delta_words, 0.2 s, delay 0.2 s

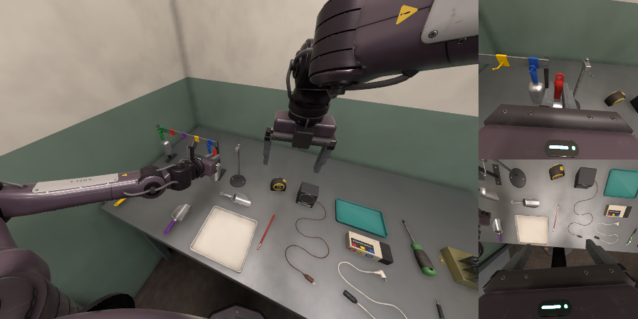R 127 266 284, 0 100 0, 97 0 -23, 110. L -101 433 499, 38 36 85, 91 0 -40, 14. Base. Camera 637, 0 67 74, 100 0 0

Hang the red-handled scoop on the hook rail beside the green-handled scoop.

R right 0 L left 94 away 40 tipaway 0 close 14 B500500500
